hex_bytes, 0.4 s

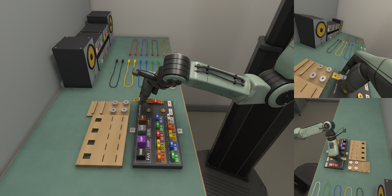R -12 442 538, -35 94 2, 4 0 100, 7, tips 19 38 149, 21 72 150, 8 54 76, -14 52 67. Base. Camera 525, 1 63 77, 100 -2 0

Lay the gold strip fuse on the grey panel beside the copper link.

56677A8297FD7E9818FFF800800800800800800800800800800800800800800800
